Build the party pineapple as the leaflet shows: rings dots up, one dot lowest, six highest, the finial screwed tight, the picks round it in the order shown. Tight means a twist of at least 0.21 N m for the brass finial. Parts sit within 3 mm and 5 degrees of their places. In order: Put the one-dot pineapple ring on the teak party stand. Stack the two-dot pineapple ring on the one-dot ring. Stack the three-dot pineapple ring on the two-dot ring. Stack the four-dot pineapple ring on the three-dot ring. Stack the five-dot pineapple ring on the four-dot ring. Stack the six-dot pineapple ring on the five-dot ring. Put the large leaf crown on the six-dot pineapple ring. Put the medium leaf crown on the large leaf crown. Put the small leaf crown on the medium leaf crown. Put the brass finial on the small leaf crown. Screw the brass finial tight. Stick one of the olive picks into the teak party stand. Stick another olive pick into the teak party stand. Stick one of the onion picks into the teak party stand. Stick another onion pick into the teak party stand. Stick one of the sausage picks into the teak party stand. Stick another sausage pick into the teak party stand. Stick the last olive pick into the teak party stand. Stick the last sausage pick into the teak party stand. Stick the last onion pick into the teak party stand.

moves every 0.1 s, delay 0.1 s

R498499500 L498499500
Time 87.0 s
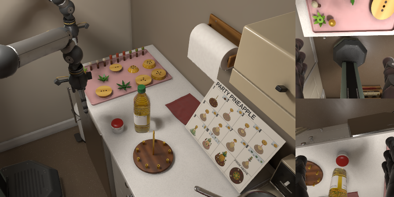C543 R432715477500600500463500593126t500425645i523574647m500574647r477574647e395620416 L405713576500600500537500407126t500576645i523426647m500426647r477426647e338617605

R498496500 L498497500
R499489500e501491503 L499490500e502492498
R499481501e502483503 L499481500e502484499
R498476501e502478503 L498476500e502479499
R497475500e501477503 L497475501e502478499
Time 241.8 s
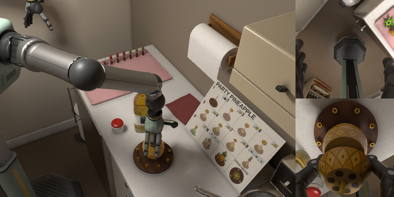C543 R511743444500600502487502401044t500462645i523587640m500524645r477589640e459627410 L351698612500600500594500466126t500576645i523426647m500426647r477426647e286603581

Rt500484500i500511492m500528501r500506496
Rt500486500i500508493m500530500r500508493
Rt500490500i500506495m500519499r500508493
Rt500496500m500503500
Rt500499500i500503498m500495501
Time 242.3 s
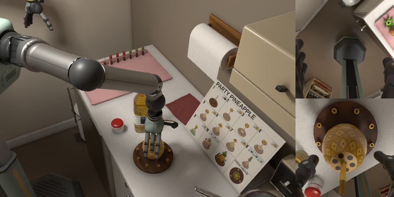C543 R511743443500600502487502401094t500445645i523601631m500558646r477600631e459627410 L351698612500600500594500466126t500576645i523426647m500426647r477426647e286603581

Rt500502500m500494501
Rt500502500r500501499
hold
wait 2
R499497500
R499486500
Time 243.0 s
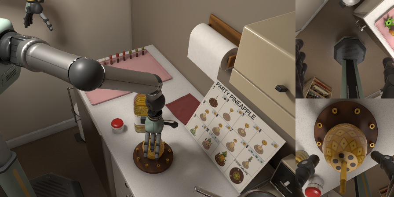C543 R511743444500600502487502401087t500447645i523603629m500552647r477602629e459627410 L351698612500600500594500466126t500576645i523426647m500426647r477426647e286603581

R497474500
R490464502500499498500
R484462504499497496500e482485487
R488474503
R495490501500499499500
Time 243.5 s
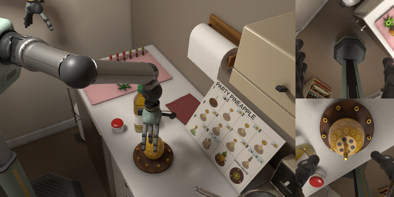C543 R508729445503600502489502401087t500447645i523603629m500552647r477602629e453621405 L351698612500600500594500466126t500576645i523426647m500426647r477426647e286603581

hold
hold
hold
hold
hold
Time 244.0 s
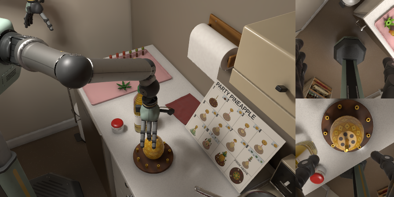C543 R508727446503600501490502401087t500447645i523603629m500552647r477602629e452620405 L352698612500600500594500466126t500576645i523426647m500426647r477426647e286603581

R497498499
hold
hold
hold
R478499510499497497500t500501500m500497500
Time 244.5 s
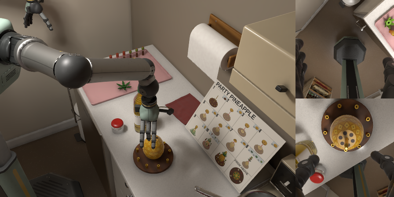C543 R507727445504600502490502401087t500447645i523603629m500552647r477602629e451620404 L351698612500600500594500466126t500576645i523426647m500426647r477426647e286603581

R458499520499494495500t500505500m500493500
R451502524499493497500t500508500m500490500e492500493
R452508525500493501500t500510500m500489500
R455513526500494505500t500509500m500495500
R456516526500494506500t500507500m500496500
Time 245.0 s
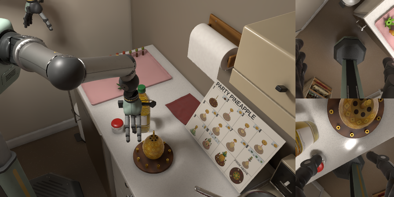C543 R489728455507600501500501400071t500453645i523603629m500542647r477602629e448619401 L351698612500600500594500466126t500576645i523426647m500426647r477426647e286603581

R459517528500494506500t500498500m500494499r500500501e519512514
R460516531500494505500t500508499i500497502m500480497r500498502e523517517
R464516535501493503500t500502500i500499500m500499500r500500501e526519521
R469516540502493501500t500503500i500501499m500505501
R477516544503492499500i500502498r500501499
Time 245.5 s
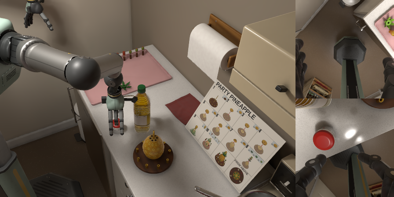C543 R469737470498600501510501400052t500459645i523600631m500529645r477602630e458626409 L351698612500600500594500466126t500576645i523426647m500426647r477426647e286603581

R485516547503491497500
R493515550504491494500i500504496
R499513550505492493500i500503498
R504511550505492492500
R506510550504491491500i500504496
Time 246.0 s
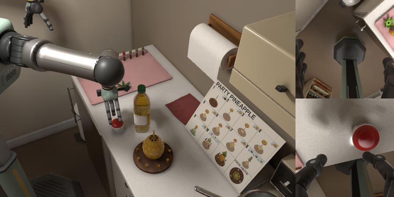C543 R461747498504600507527506404059t500460645i523599633m500538647r477602629e473639430 L351698612500600500594500466126t500576645i523426647m500426647r477426647e286603581

R507509551503491492500
R507507552503491494500i500502498
R506505552501490496500
R506504551499490498500e505518547
R505501553498489500500
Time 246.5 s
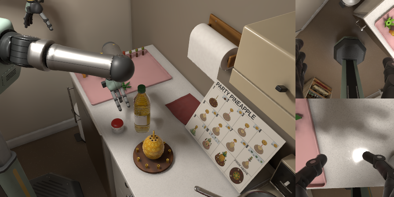C543 R465752527513598514544507411059t500461645i523602629m500538647r477602629e480653452 L351698612500600500594500466126t500576645i523426647m500426647r477426647e286603581

R505498554496489502500
R504497554494489504500
R503497553493489505500e490508563
R501500549493489506500e487500562
R501505544494490505500e483496562
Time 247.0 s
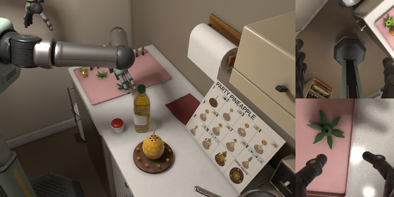C543 R468753556505600507561502421059t500461645i523602629m500538647r477603629e478660482 L351698612500600500594500466126t500576645i523426647m500426647r477426647e286602581

R502512528496494502500e485498543
R501515510
R500511500500500500500
hold
hold
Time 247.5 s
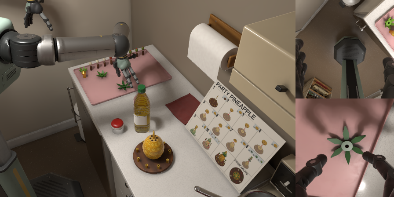C543 R469759569500600500569500428059t500461645i523602629m500538647r477603629e472660500 L351698613500600500594500466126t500576645i523426647m500426647r477426647e286602581

hold
hold
hold
R498507498
R499515496
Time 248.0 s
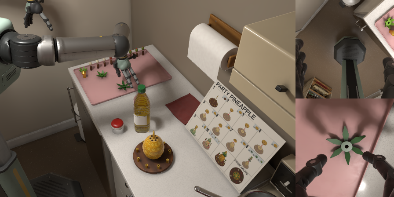C543 R469759569500600501569501427059t500461645i523602629m500538647r477603629e472660500 L351698613500600500594500466126t500576645i523426647m500426647r477426647e286602581

R499521496
R499523498
R499520499
R499513500
R499506499
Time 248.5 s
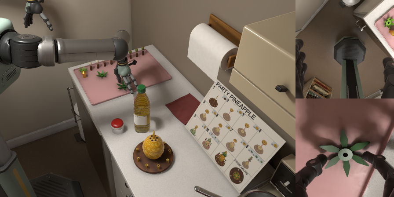C543 R469770568500600500569501427059t500461645i523602629m500538647r477603629e471665501 L351698612500600500594500466126t500576645i523426647m500426647r477426647e286602581

R499501499
hold
hold
hold
Rt500502500m500498500
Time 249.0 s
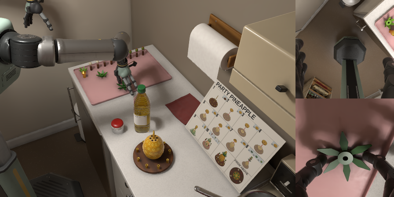C543 R469771568500600501569500427059t500461645i523602629m500538646r477603629e470666501 L351698612500600500594500466126t500576645i523426647m500426647r477426647e286602581

Rt500505500m500495500
Rt500508500m500492500
Rt500511500m500488500
Rt500512500m500488500
Rt500512500m500488500
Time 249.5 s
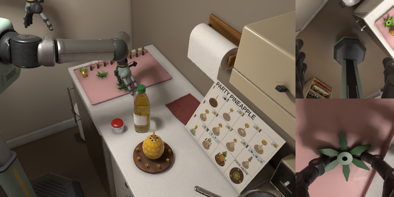C543 R469771568500600500569500427047t500467645i523602629m500532646r477603629e470665501 L351698612500600500594500466126t500576645i523426647m500426647r477426647e286602581

Rt500500499m500488500
Rt500506498i500499501m500491498r500499501
Rt500513496i500495504m500482494r500495504
Rt500519494i500494505m500476491r500494505
R498498499t500517495i500494505r500494505
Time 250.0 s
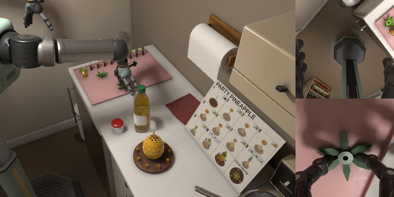C543 R469771568500600500569500427034t500473645i523601630m500525646r477601630e470666501 L351698612500600500594500466126t500576645i523426647m500426647r477426647e286602581

R498488498i500494505m500479493r500494505
R497478495501501500500t500514496i500493505m500483494r500493505
R494471485503505498500i500493505m500482494r500493505
R489472469505510496500i500493504r500493504
R486479458506512496500t500513496i500493504m500481493r500493504
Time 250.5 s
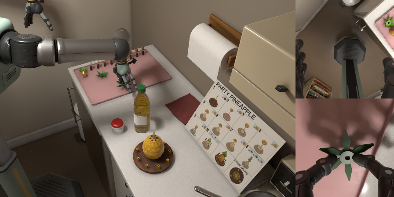C543 R468764565501600502566501425023t500479644i523591638m500520645r477591638e474662496 L351698613500600499594500466126t500576645i523426647m500426647r477426647e286602581

R484486451505512498500t500509498i500493504m500489497r500493504
R485489449502510500500t500505499i500495503m500495499r500495503
R486490450500508502500t500503499i500501499m500498500r500501499
R487491450498507503500t500503499i500506497r500506497
R487491449497506504500t500504499i500507496m500496499r500507496
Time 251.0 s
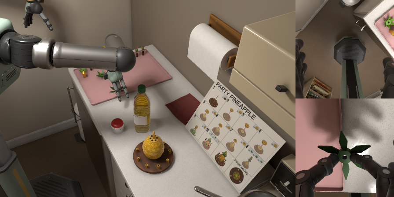C543 R461756540506599509550505414017t500481644i523583643m500516645r477583643e480657470 L351698612500600500594500466126t500576645i523426647m500426647r477426647e286602581

R488491448497504505500i500506496r500506496
R489490448497504505500i500504497r500504497
R490490448496505505500
R493489448496505504500
R498488449496505503500
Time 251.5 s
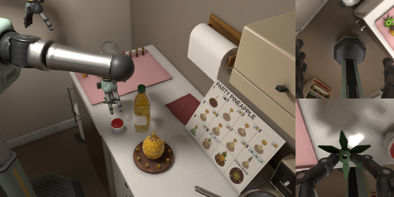C543 R455751513498600503541504409017t500481644i523592637m500516645r477592637e479649447 L351698612500600500594500466126t500576645i523426647m500426647r477426647e286602581

R502486449497506501500
R508484450498507500500e480480453
R514482453499508499500
R521480457500509497500
R526480459499509495500
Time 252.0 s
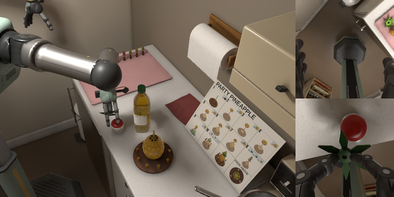C543 R459743486497600500530500404017t500481644i523592637m500516645r477592637e469638421 L351698612500600500594500466126t500576645i523426647m500426647r477426647e286602581

R530479464500509493500
R534478468501509493500e471486471
R536477471501509494500e475490478
R537477471500508495500e478492480
R538477472501507496500e483494487
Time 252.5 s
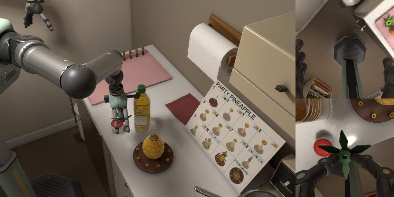C543 R477732467508600500513499401017t500481644i523592637m500516645r477592637e453629403 L351698612500600500594500466126t500576645i523426647m500426647r477426647e286603581

R539477473501506498500e488492492
R540477476500504501500e498483503
R541477478500502504500e507475514
R541480481500501507500e514478520
R538485484501501507500
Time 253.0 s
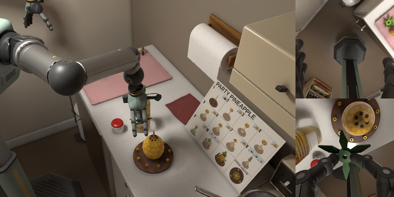C543 R499719453508600500504500400017t500481644i523592637m500516645r477592637e448621401 L351698612500600500594500466126t500576645i523426647m500426647r477426647e286603581

R525499490501500505500
R511510494
R501509497
hold
R497499499
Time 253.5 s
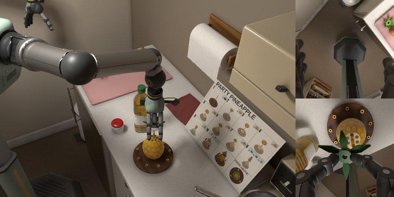C543 R511720449500600501503501400017t500481644i523592637m500516645r477592637e454619407 L351698612500600500594500466126t500576645i523426647m500426647r477426647e286603581

hold
hold
R500500499
R499500497502500500500
R498501495504500499500
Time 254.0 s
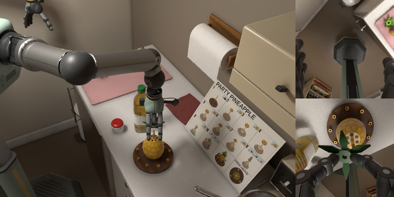C543 R511720449500600501503501400017t500481644i523592637m500516645r477592637e454619407 L351698612500600500594500466126t500576645i523426647m500426647r477426647e286603581

R498501493505500499500
R498501493506500499500
R498502493507500499500
R499501493507500499500
R499501493506500499500
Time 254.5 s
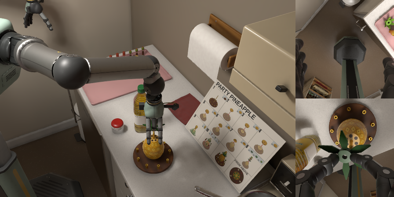C543 R511721446501599511503511401017t500481644i523592637m500516645r477592637e450620403 L351698612500600500594500466126t500576645i523426647m500426647r477426647e286603581

R499501494504500499500
R498501496503500499500
R498501498
R498501499
R499504500
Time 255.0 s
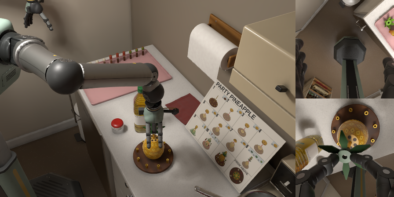C543 R511722444503598518504518402017t500481644i523592637m500516645r477592637e446621400 L351698612500600500594500466126t500576645i523426647m500426647r477426647e286603581

R499508500
R499509500
R499509499
R498507499
R498506500
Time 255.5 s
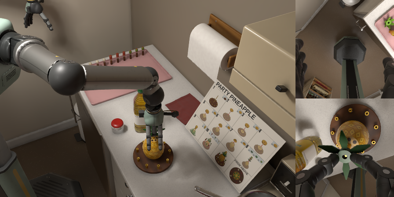C543 R511727444503598518504518402017t500481644i523592637m500516645r477592637e448622400 L351698612500600500594500466126t500576645i523426647m500426647r477426647e286603581

R498507500
R498510500
R499511500
R499512500
R499513500e506508503
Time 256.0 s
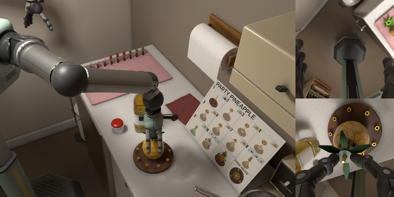C543 R511732444503598518504517402017t500482644i523592637m500517645r477592637e449624401 L351698612500600500594500466126t500576645i523426647m500426647r477426647e286603581

R499511500e505509502
R499506500
R498501500
hold
hold
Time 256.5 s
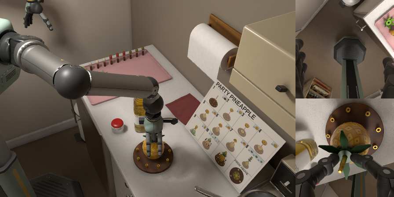C543 R511736444503598518504518402017t500482644i523592637m500517645r477592637e450627401 L351698612500600500594500466126t500576645i523426647m500426647r477426647e286603581

R499499499
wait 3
Rm500496499
Rt500501500m500498500
Rt500499500m500501500
hold
Rt500499500
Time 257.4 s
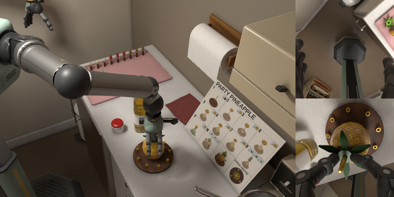C543 R511736444503598518504518402018t500481644i523592637m500517645r477592637e450627401 L351698612500600500594500466126t500576645i523426647m500426647r477426647e286603581

Rt500498500m500502500
Rt500497500m500504500
Rt500497500m500505501
Rm500505501
Rm500505501
Rm500506501
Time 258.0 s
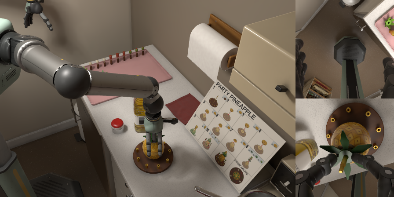C543 R511736444503598518504518402023t500478644i523592637m500519644r477592637e450627401 L351698612500600500594500466126t500576645i523426647m500426647r477426647e286603581

hold
Rm500506501
hold
Rm500507502
hold
R498500499500501496500
R497501499500502492500m500508502
R496501499500502489500
R496501498500502489500
R496502498501502489500m500509503
